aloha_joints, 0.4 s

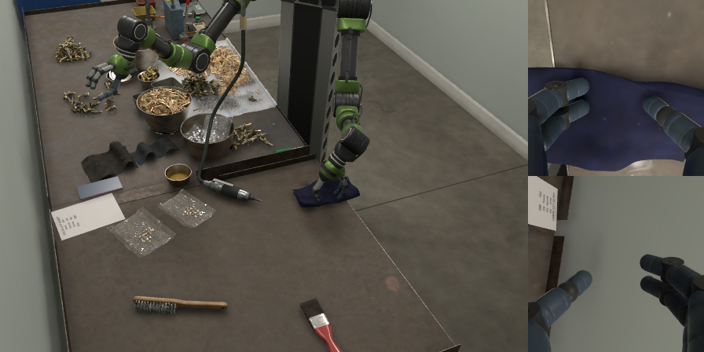R joints 14 52 83 0 -108 0, 827 -408 354, 89 -22 -39, 38 -9 92, 45, tips 0 -32 145, 12 31 146, -12 31 146. L joints 20 25 84 36 -90 120, 628 355 20, 0 1 -100, 69 -72 -1, 51, tips 0 34 145, 12 -34 146, -12 -33 146. Torso joints 511. Camera 2031 683 1286, -71 -29 -64, -40 92 2
[0.354, 0.440, 1.459, 0.624, -1.576, 2.088, 0.40, 0.000, 0.034, 0.145, 0.012, -0.034, 0.146, -0.012, -0.033, 0.146, 0.245, 0.912, 1.444, -0.002, -1.884, -0.002, 0.36, 0.000, -0.032, 0.145, 0.012, 0.031, 0.146, -0.012, 0.031, 0.146, 0.511]

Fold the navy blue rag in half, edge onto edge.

[0.315, 0.415, 1.482, 0.663, -1.646, 1.997, 0.41, 0.000, 0.035, 0.146, 0.012, -0.033, 0.147, -0.012, -0.034, 0.147, 0.245, 0.914, 1.440, -0.003, -1.883, -0.002, 0.36, 0.000, -0.032, 0.145, 0.012, 0.031, 0.147, -0.012, 0.031, 0.147, 0.511]
